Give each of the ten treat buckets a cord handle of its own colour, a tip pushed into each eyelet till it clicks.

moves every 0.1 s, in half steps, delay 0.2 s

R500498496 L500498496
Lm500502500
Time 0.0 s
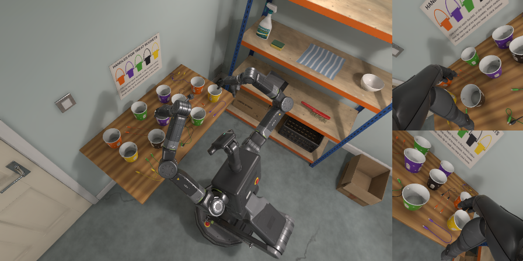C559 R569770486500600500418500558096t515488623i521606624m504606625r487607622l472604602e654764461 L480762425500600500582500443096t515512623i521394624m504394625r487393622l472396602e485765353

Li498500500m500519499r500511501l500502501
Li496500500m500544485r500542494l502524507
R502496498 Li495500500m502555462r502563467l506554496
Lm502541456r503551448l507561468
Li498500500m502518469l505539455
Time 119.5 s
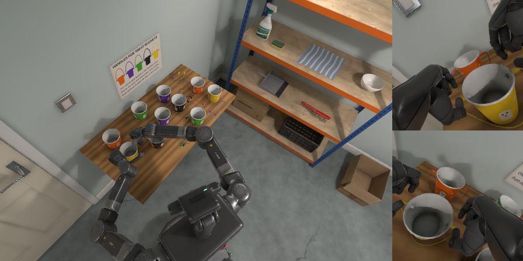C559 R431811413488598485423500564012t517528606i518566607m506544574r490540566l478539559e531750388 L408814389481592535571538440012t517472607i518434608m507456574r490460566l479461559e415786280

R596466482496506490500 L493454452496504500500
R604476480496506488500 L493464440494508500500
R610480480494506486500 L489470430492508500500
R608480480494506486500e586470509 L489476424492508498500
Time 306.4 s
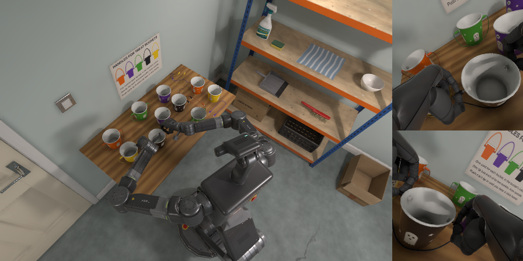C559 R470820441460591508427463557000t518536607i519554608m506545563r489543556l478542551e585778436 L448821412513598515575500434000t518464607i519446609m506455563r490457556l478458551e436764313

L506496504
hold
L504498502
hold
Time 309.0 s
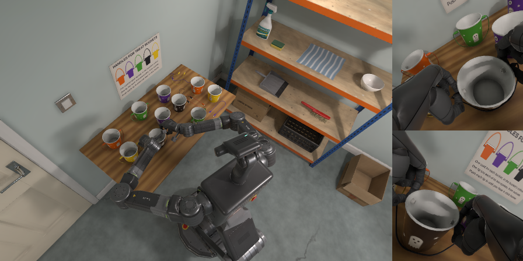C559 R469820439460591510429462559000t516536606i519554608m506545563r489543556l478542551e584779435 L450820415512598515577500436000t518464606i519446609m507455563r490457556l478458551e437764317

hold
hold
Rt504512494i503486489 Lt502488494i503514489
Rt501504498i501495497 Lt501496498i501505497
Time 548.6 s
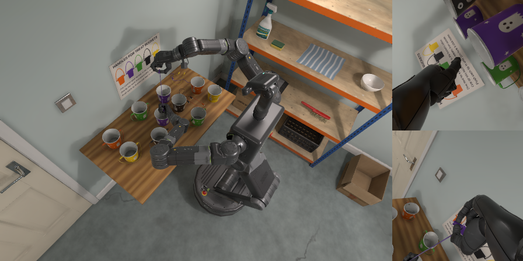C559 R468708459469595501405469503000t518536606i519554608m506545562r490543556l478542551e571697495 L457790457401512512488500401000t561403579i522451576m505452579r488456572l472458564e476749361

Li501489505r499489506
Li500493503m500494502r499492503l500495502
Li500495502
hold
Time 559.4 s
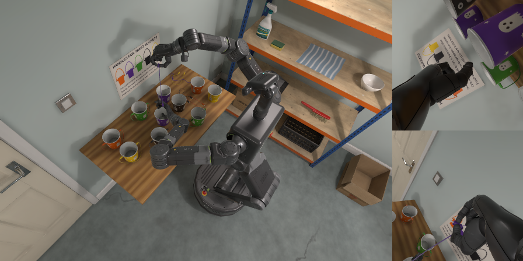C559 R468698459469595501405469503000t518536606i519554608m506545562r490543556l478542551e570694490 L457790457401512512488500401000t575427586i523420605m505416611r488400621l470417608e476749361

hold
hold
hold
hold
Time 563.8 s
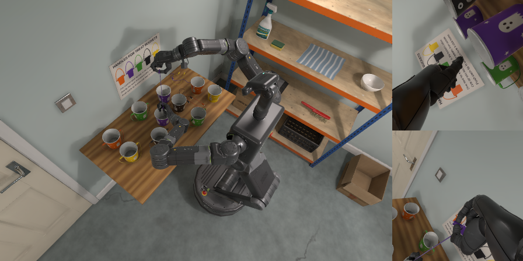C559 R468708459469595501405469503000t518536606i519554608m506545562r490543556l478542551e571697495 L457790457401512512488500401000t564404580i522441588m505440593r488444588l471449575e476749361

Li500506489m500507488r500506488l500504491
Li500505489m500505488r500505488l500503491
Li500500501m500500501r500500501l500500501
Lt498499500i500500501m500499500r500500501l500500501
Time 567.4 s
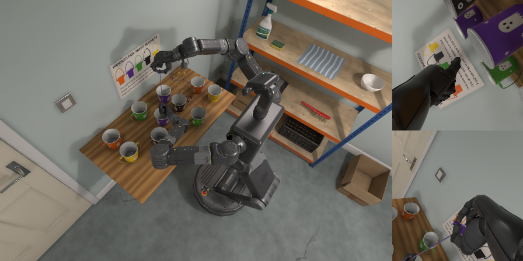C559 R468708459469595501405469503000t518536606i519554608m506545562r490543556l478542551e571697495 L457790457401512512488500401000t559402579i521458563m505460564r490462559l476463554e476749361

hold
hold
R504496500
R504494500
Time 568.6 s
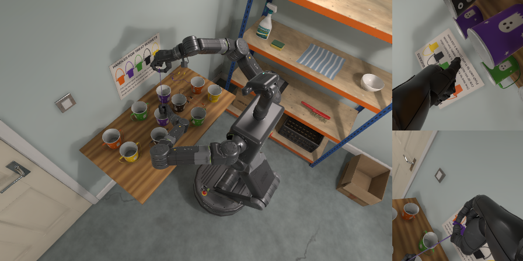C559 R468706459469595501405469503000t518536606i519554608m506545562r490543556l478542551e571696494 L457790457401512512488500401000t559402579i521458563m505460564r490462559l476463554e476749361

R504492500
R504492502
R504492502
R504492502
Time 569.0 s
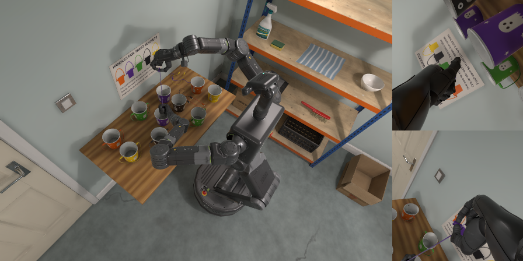C559 R468705459469595501405469503000t518536606i519554608m506545562r490543556l478542551e571696494 L457790457401512512488500401000t559402579i521458563m505460564r490462559l476463554e476749361

R504492500
R504492500
R504492500
R504492500
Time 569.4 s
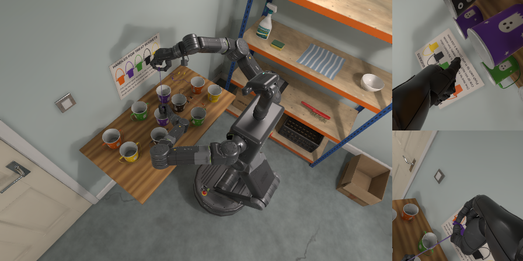C559 R468704459469595501405469503000t518536606i519554608m506545562r490543556l478542551e571695493 L457790457401512512488500401000t559402579i521458563m505460564r490462559l476463554e476749361

R502492500
hold
R504494500
hold
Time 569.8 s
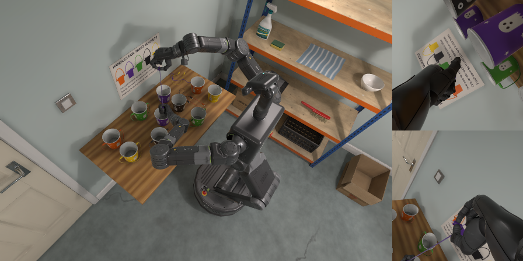C559 R468703459469595501405469503000t518536606i519554608m506545562r490543556l478542551e570695493 L457790457401512512488500401000t559402579i521458563m505460564r490462559l476463554e476749361

hold
hold
hold
hold
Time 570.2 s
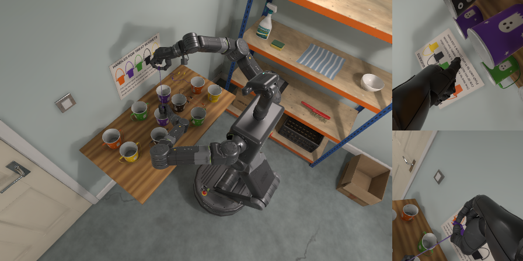C559 R468703459469595501405469503000t518536606i519554608m506545562r490543556l478542551e570695493 L457790457401512512488500401000t559402579i521458563m505460564r490462559l476463554e476749361

hold
hold
hold
hold
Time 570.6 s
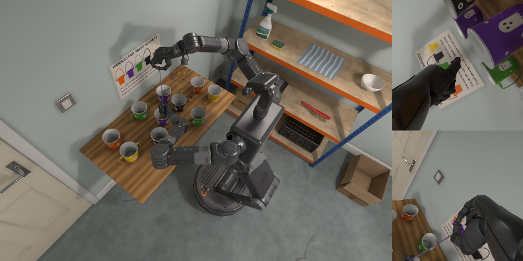C559 R468703459469595501405469503000t518536606i519554608m506545562r490543556l478542551e570695493 L457790457401512512488500401000t559402579i521458563m505460564r490462559l476463554e476749361

hold
hold
hold
hold
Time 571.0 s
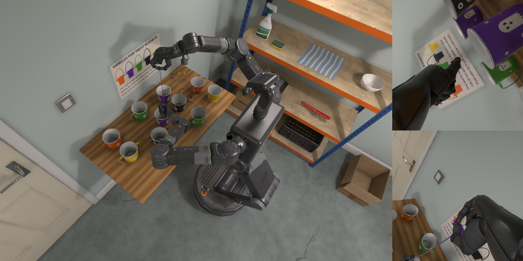C559 R468703459469595501405469503000t518536606i519554608m506545562r490543556l478542551e570695493 L457790457401512512488500401000t559402579i521458563m505460564r490462559l476463554e476749361

hold
hold
hold
hold
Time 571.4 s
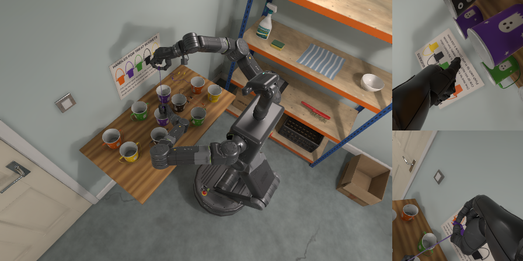C559 R468703459469595501405469503000t518536606i519554608m506545562r490543556l478542551e570695493 L457790457401512512488500401000t559402579i521458563m505460564r490462559l476463554e476749361

hold
hold
hold
hold
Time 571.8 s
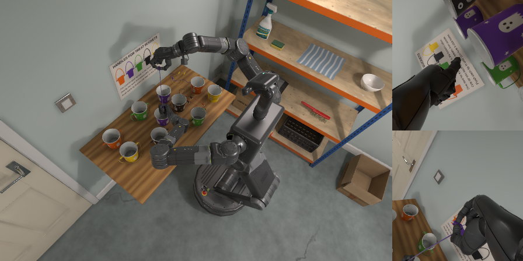C559 R468703459469595501405469503000t518536606i519554608m506545562r490543556l478542551e570695493 L457790457401512512488500401000t559402579i521458563m505460564r490462559l476463554e476749361

hold
hold
hold
hold
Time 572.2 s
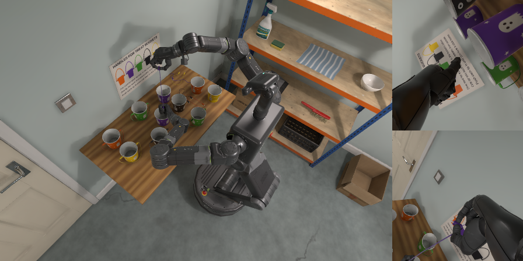C559 R468703459469595501405469503000t518536606i519554608m506545562r490543556l478542551e570695493 L457790457401512512488500401000t559402579i521458563m505460564r490462559l476463554e476749361

hold
hold
hold
R504496502
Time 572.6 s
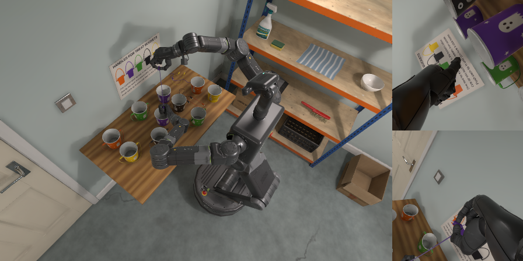C559 R468703459469595501405469503000t518536606i519554608m506545562r490543556l478542551e570695493 L457790457401512512488500401000t559402579i521458563m505460564r490462559l476463554e476749361

R504494502
hold
R504494500
R504494500
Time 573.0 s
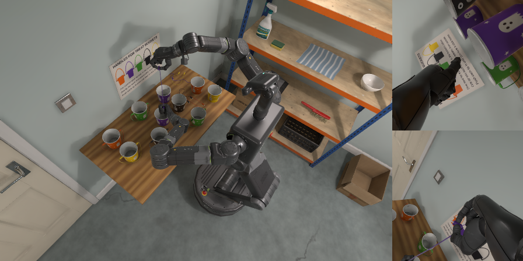C559 R468702459469595501405469503000t518536606i519554608m506545562r490543556l478542551e570695493 L457790457401512512488500401000t559402579i521458563m505460564r490462559l476463554e476749361

R504492500
R504492500
hold
R504494500
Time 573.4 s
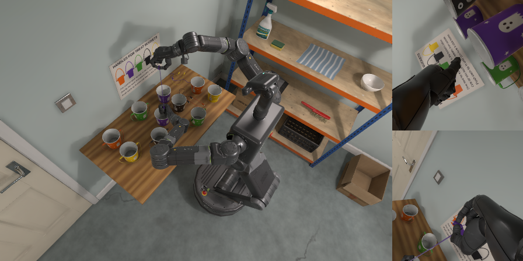C559 R468701459469595501405469503000t518536606i519554608m506545562r490543556l478542551e570695492 L457790457401512512488500401000t559402579i521458563m505460564r490462559l476463554e476749361

R504494500
hold
hold
Rt502513493
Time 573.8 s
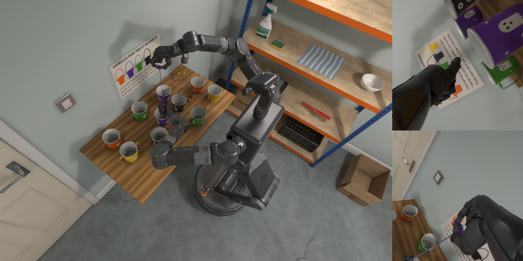C559 R468701459469595501405469503000t518536606i519554608m506545562r490543556l478542551e570694492 L457790457401512512488500401000t559402579i521458563m505460564r490462559l476463554e476749361

hold
hold
hold
hold
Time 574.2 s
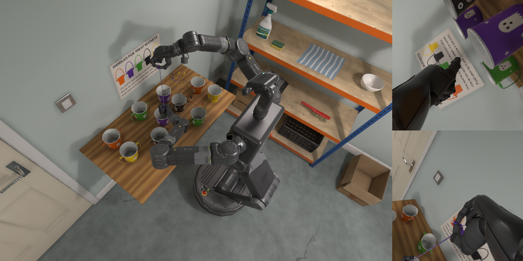C559 R468701459469595501405469503000t518536607i519554608m506545562r490543556l478542551e570694492 L457790457401512512488500401000t559402579i521458563m505460564r490462559l476463554e476749361

hold
hold
hold
hold
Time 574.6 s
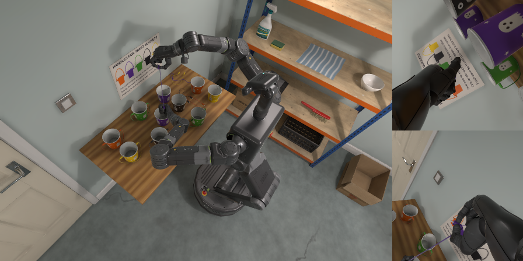C559 R468701459469595501405469503000t518536606i519554608m506545562r490543556l478542551e570694492 L457790457401512512488500401000t559402579i521458563m505460564r490462559l476463554e476749361

hold
hold
hold
hold
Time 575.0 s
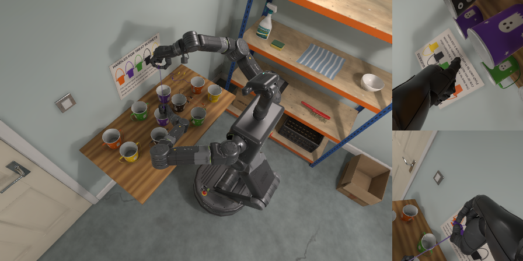C559 R468701459469595501405469503000t519536606i519554608m506545562r490543556l478542551e570694492 L457790457401512512488500401000t559402579i521458563m505460564r490462559l476463554e476749361

hold
hold
hold
hold
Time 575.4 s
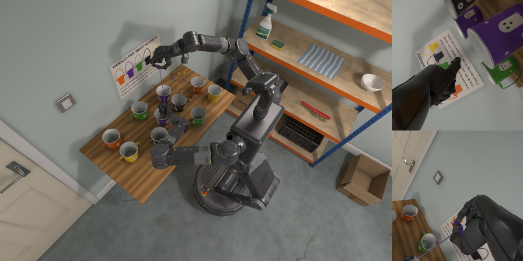C559 R468701459469595501405469503000t519536606i519554608m506545562r490543556l478542551e570694492 L457790457401512512488500401000t559402579i521458563m505460564r490462559l476463554e476749361

hold
hold
hold
hold
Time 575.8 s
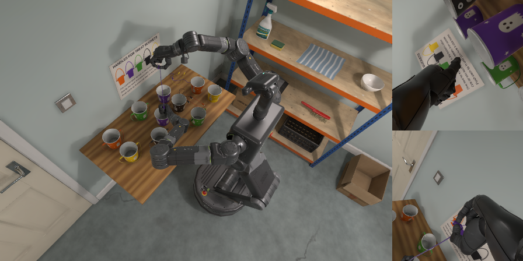C559 R468701459469595501405469503000t519536606i519554608m506545562r490543556l478542551e570694492 L457790457401512512488500401000t559402579i521458563m505460564r490462559l476463554e476749361

hold
hold
hold
hold
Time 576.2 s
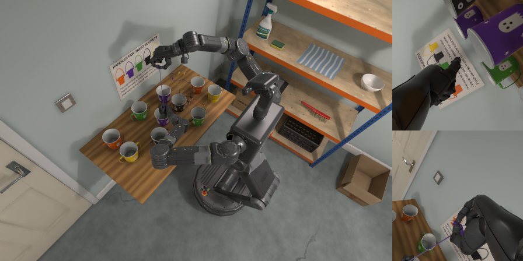C559 R468701459469595501405469503000t519536606i519554608m506545562r490543556l478542551e570694492 L457790457401512512488500401000t559402579i521458563m505460564r490462559l476463554e476749361

hold
hold
hold
hold
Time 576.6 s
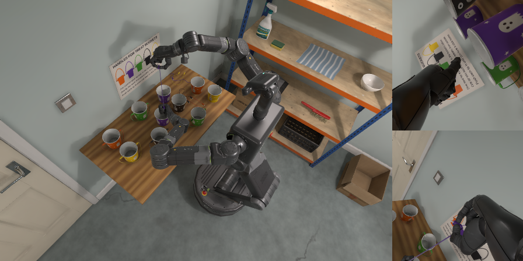C559 R468701459469595501405469503000t519536606i519554608m506545562r490543556l478542551e570694492 L457790457401512512488500401000t559402579i521458563m505460564r490462559l476463554e476749361

hold
hold
hold
hold
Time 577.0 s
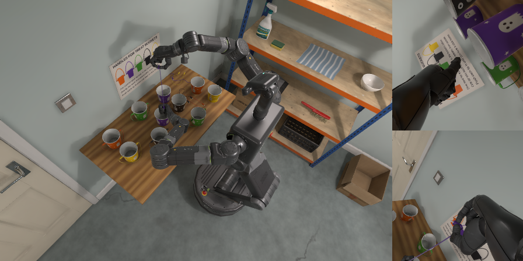C559 R468701459469595501405469503000t519536606i519554608m506545562r490543556l478542551e570694492 L457790457401512512488500401000t559402579i521458563m505460564r490462559l476463554e476749361

hold
hold
hold
hold
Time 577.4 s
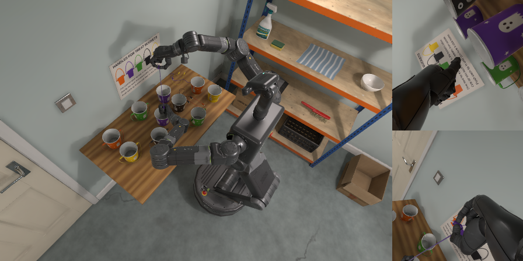C559 R468701459469595501405469503000t519536606i519554608m506545562r490543556l478542551e570694492 L457790457401512512488500401000t559402579i521458563m505460564r490462559l476463554e476749361

hold
hold
hold
hold
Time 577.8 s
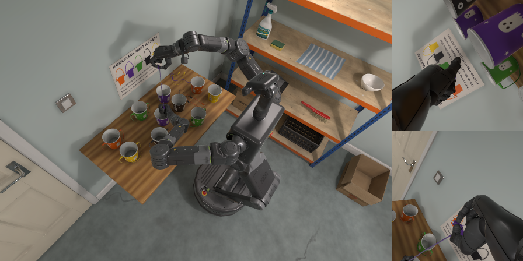C559 R468701459469595501405469503000t519536606i519554608m506545562r490543556l478542551e570694492 L457790457401512512488500401000t559402579i521458563m505460564r490462559l476463554e476749361

hold
hold
hold
hold
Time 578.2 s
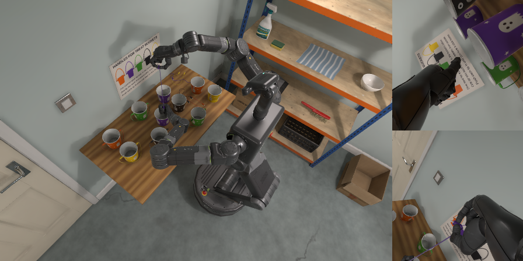C559 R468701459469595501405469503000t519536606i519554608m506545562r490543556l478542551e570694492 L457790457401512512488500401000t559402579i521458563m505460564r490462559l476463554e476749361

hold
hold
hold
hold
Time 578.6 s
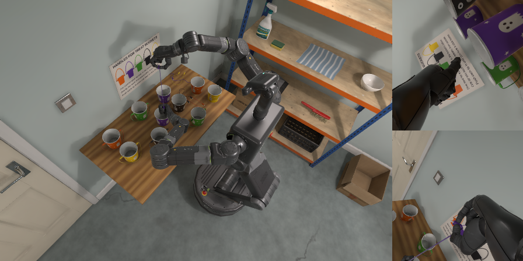C559 R468701459469595501405469503000t519536606i519554608m506545562r490543556l478542551e570694492 L457790457401512512488500401000t559402579i521458563m505460564r490462559l476463554e476749361

hold
hold
hold
hold
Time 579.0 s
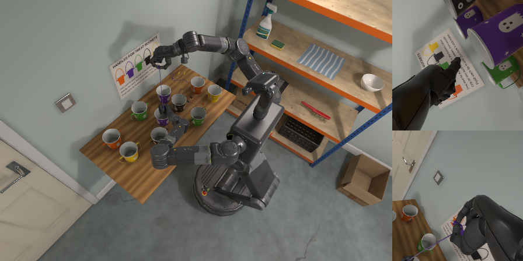C559 R468701459469595501405469503000t519536606i519554608m506545562r490543556l478542551e570694492 L457790457401512512488500401000t559402579i521458563m505460564r490462559l476463554e476749361

hold
hold
hold
hold
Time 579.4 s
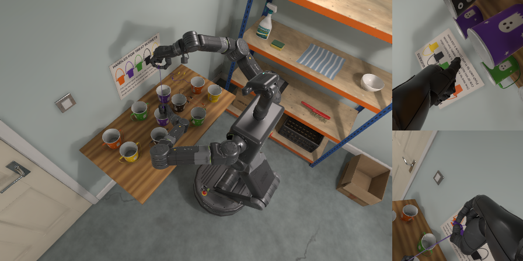C559 R468701459469595501405469503000t519536606i519554608m506545562r490543556l478542551e570694492 L457790457401512512488500401000t559402579i521458563m505460564r490462559l476463554e476749361

hold
hold
hold
hold
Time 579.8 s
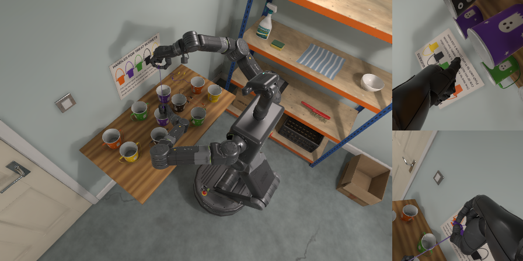C559 R468701459469595501405469503000t519536606i519554608m506545562r490543556l478542551e570694492 L457790457401512512488500401000t559402579i521458563m505460564r490462559l476463554e476749361

hold
hold
hold
hold
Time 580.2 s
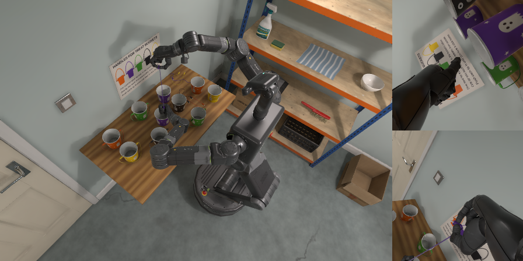C559 R468701459469595501405469503000t519536606i519554608m506545562r490543556l478542551e570694492 L457790457401512512488500401000t559402579i521458563m505460564r490462559l476463554e476749361

hold
hold
hold
hold
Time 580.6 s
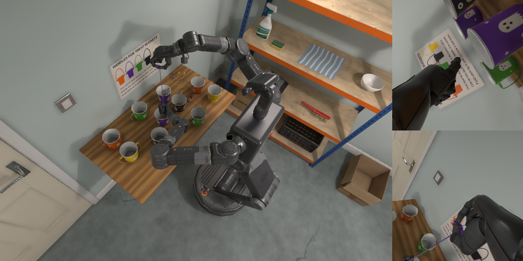C559 R468701459469595501405469503000t519536606i519554608m506545562r490543556l478542551e570694492 L457790457401512512488500401000t559402579i521458563m505460564r490462559l476463554e476749361

hold
hold
hold
hold
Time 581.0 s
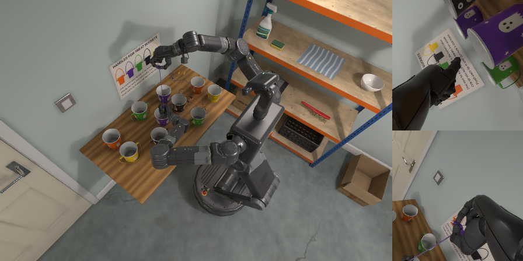C559 R468701459469595501405469503000t519536606i519554608m506545562r490543556l478542551e570694492 L457790457401512512488500401000t559402579i521458563m505460564r490462559l476463554e476749361

Rt500513493
hold
hold
hold
